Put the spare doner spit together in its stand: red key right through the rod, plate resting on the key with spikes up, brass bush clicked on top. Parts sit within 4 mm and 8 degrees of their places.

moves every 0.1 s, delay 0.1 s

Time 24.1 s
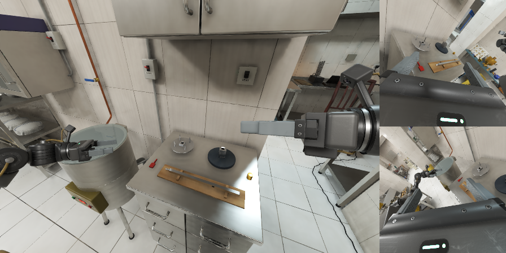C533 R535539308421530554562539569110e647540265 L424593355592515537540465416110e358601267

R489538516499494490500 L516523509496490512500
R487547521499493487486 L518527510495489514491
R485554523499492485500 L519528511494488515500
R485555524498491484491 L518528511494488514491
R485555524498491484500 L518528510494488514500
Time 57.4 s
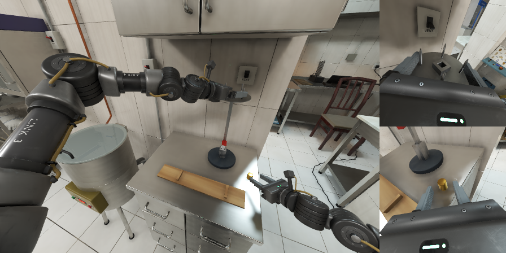C533 R581635347470542586594500533049e647606241 L552544388585517550550500414106e433522334

L500534499
L499541500
L499548500
L499549499e503530510
L500548499e504531509
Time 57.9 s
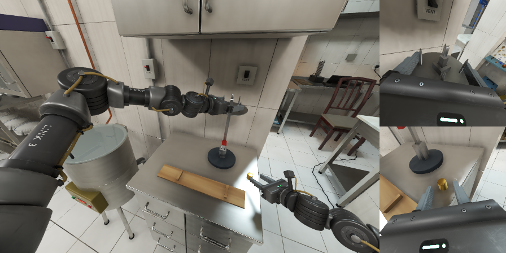C533 R581635347470542586594500533049e647606241 L552561388585517550550500414106e434531337

L500548499e505532508
L500549499e505534507
L499547499e506534506
L499540499e505529504
L499532499
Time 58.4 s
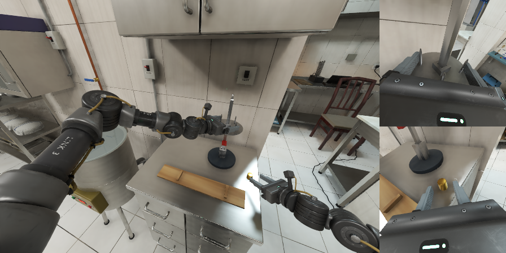C533 R581635347470542586594500533049e647606240 L552586388585517550550500414106e436548341

L500521498
L500514498
L500510499
L499509499
hold
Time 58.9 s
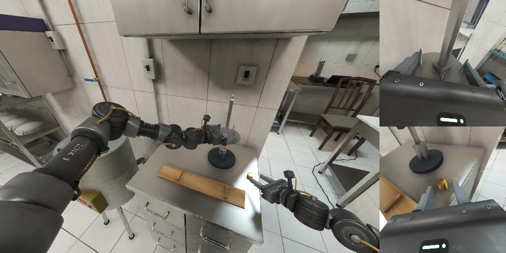C533 R581635347470542586594500533049e647606241 L552598388585518550550500414106e438557342

L499502499
hold
L500502500
hold
L500499500500500500500
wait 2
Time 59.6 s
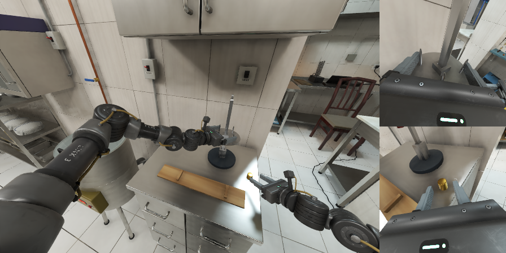C533 R581635347470542586594500533049e647606241 L552599388585517550550500414106e437557342

hold
hold
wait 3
R497504506 L500500500500500500510
R494509512 L498500499
R492512516 L492499495
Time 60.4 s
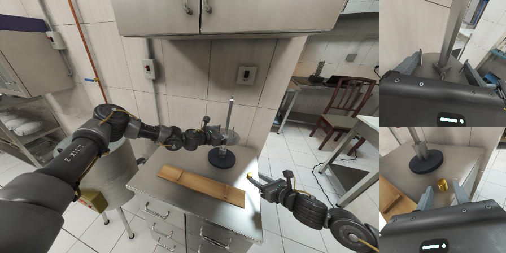C533 R580636348470542586594500533049e647607241 L552599388585517550550500414106e437557342

R493512517 L484497491
R494510515 L475495484
R495508512500500500460 L469492478
R496505507500500500460 L469493469
R498502503500500500460 L472496462e470494494
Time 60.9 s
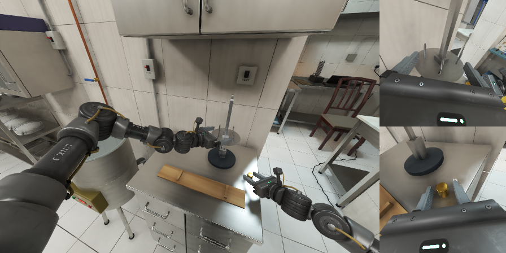C533 R577641356470542586594500533035e641612248 L540596379585517550551500414110e424555340

R500500500500500500465 L476500455
L480501453
L482502453
L483502456
L485502464e488511497
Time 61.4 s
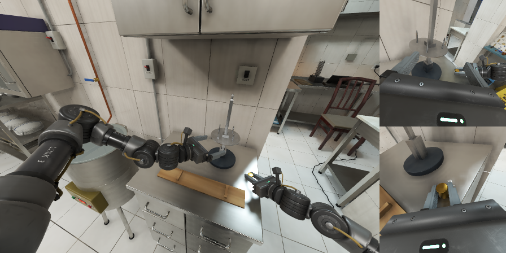C533 R577641356470542585594500533025e641612248 L531596359585517550551500414110e415556338

L490501474500500500500e494508498
L495501486e497506499
Le499503500
hold
hold
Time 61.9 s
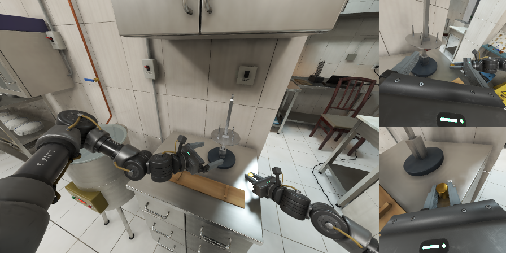C533 R577641356470542586594500533025e641612248 L527597350585517550551500414110e411560337

L500499500
R500493500
R500483501500499500500
R498469504500496500500
R495458508500492500500
R494450513500487500500
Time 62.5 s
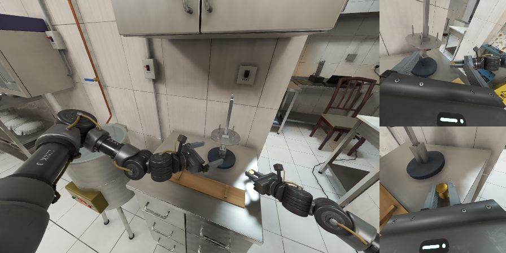C533 R576633357467542584593500536025e644606252 L527596350585517550551500414110e411560337

R493448517500483500500
R492448519500480500500
R490449519500479500500
R491449519500479500500
R490449519500480500500
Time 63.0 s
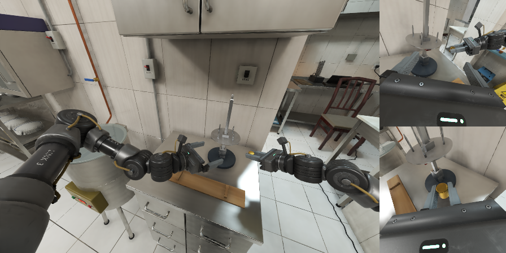C533 R573608365443542571578500563025e644588266 L527596350585517550551500414110e411560337

R491449519500480500500
R490450519500480499500
R491449519500479500500
R490450519500480500500
R491452518500481500500
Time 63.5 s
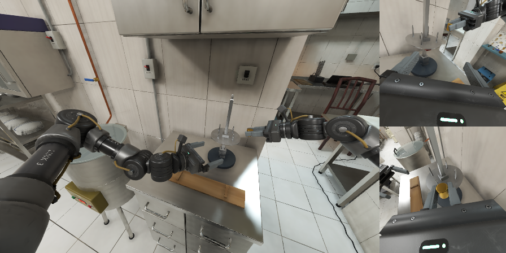C533 R568583375422542546551500586025e634566285 L527596350585517550551500414110e411560337

R491455516500482500500e455431535
R491458515500483500500e443427533
R490458515500486500500e433435530
R488457515501489500500e430453526
R487464510501492499500e447474516
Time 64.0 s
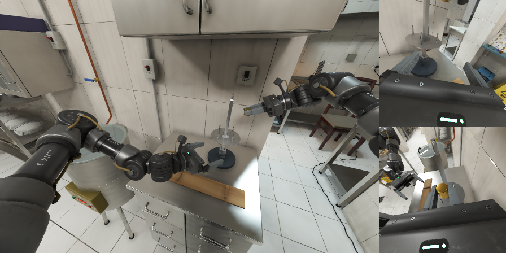C533 R563562383412542522524501597025e605536301 L527597350585517550551500414110e411560337

R487475506e468489509
R492488502
R498496501
hold
R500500500
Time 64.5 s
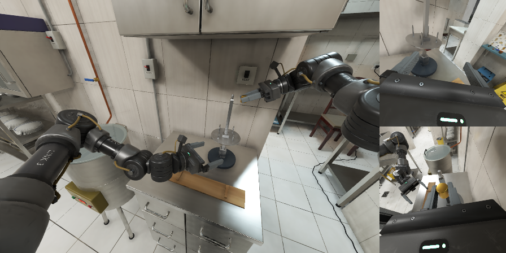C533 R559552385411543518519499598025e597532303 L527597350585517550551500414110e411560337

R499500500500499500500
hold
hold
hold
R494491500
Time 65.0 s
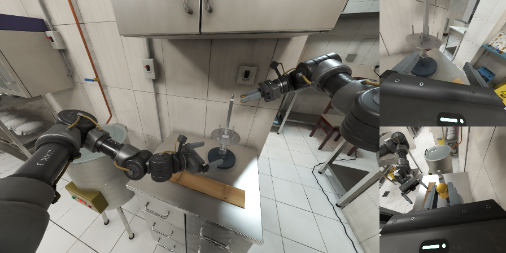C533 R559553385411543517519499598025e596532303 L527597350585517550551500414110e411560337

R487482500
R481475501
R478476502
R477483503
R479493503500500501500
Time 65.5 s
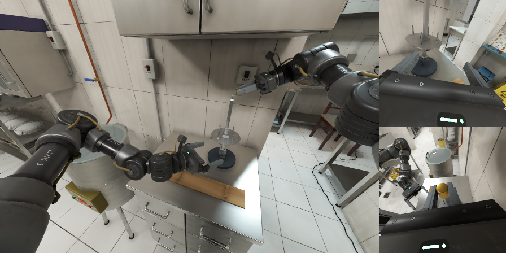C533 R552544386411543517518499598025e592529304 L527597350585517550551500414110e411560337

R485500503e489501503
R492505501e493502503
R497507500e498503501
R499510499
R501511499
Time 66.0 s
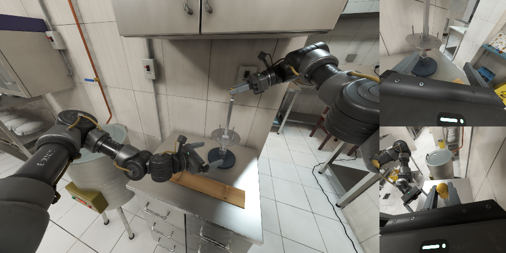C533 R546545387411542517519500598025e587529305 L527597350585517550551500414110e411560337

R501511500
R501507500
hold
hold
R499499499
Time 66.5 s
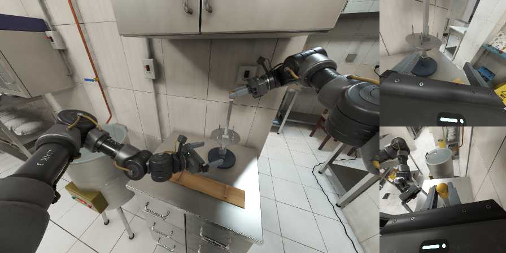C533 R546549387411542517519500598025e589531305 L527597350585517550551500414110e411560337

hold
hold
hold
R500503500
R500507500
R500510500
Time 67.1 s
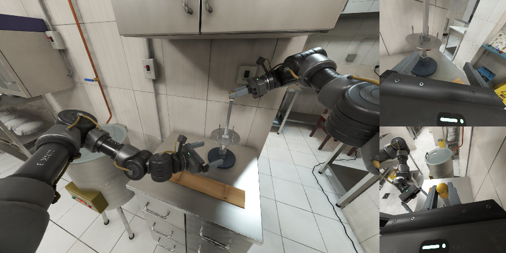C533 R546550387411542517519500598025e590531305 L527597350585517550551500414110e411560337

R500511500
R500515501
R500518502
R500519503
hold
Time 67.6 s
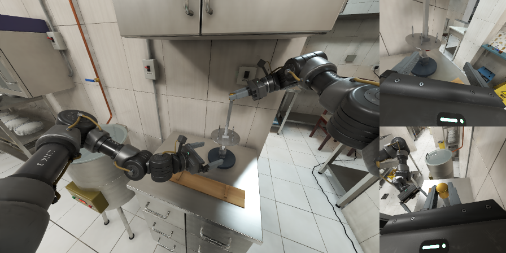C532 R547551387410540517518498598025e592532306 L527597350585517550551500414110e412560338

R500514503
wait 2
R500510503
R500506503
R500502503
R500499503
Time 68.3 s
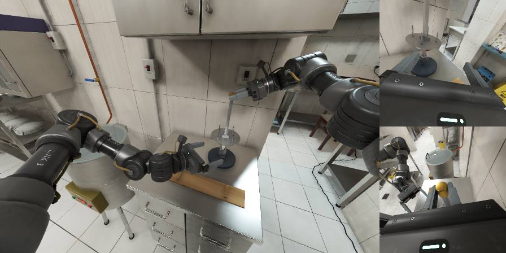C533 R546551387410541517518499598025e592532305 L527597350585517550551500414110e411560338

hold
hold
hold
hold
R500498499500500499500
Re496498501
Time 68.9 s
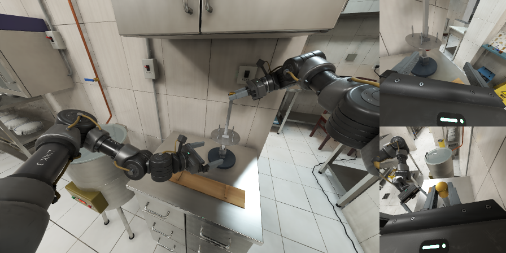C533 R546551387411542517519500598025e590532305 L527597350585517550551500414110e411560337

hold
hold
hold
R501499498
R501500498500500500523
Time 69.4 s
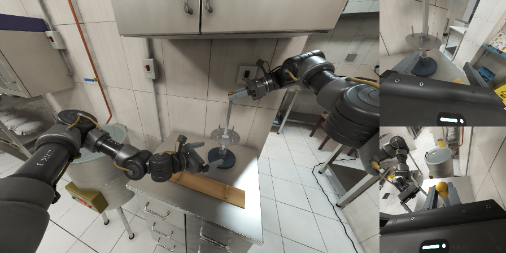C533 R546551387411542517519500598025e589532305 L527597350585517550551500414110e411560337

hold
R500501499
hold
R501501500
R511497498
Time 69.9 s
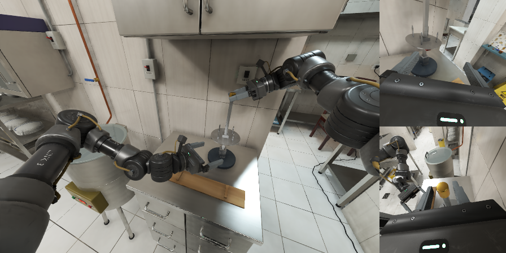C533 R546551387411542517519500598048e590532305 L527597350585517550551500414110e411560337

R523493495
R539492493
R551494491e522499494
R557497491e522502493
R555498491e520505494
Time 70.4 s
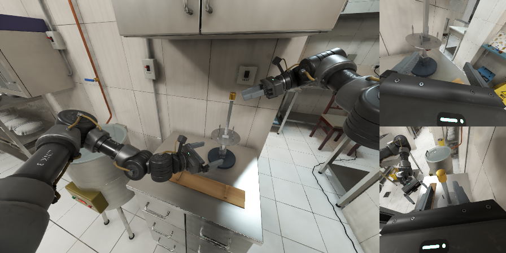C533 R563548384411542517519500598048e597531303 L527597350585517550551500414110e411560337

R546500492e517507496
R533500494e514506496
R518500497e509504497
Re504502498
hold
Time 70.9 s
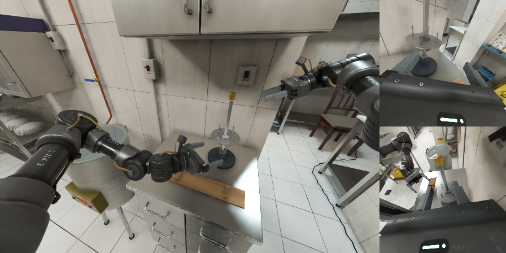C533 R580548381411542517519500598048e605533300 L527597350585517550551500414110e411560337

hold
hold
hold
hold
hold
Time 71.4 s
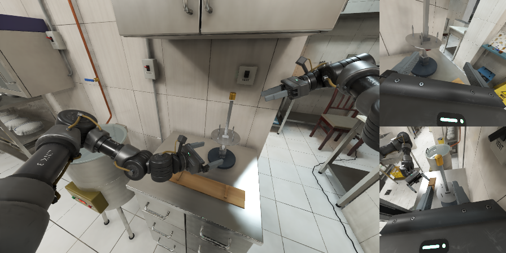C533 R580548381411542517519500598048e605533300 L527597350585517550551500414110e411560337

hold
hold
hold
hold
hold
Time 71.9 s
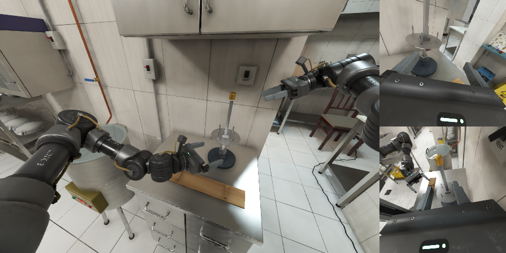C533 R580548381411542517519500598048e605533300 L527597350585517550551500414110e411560337

done
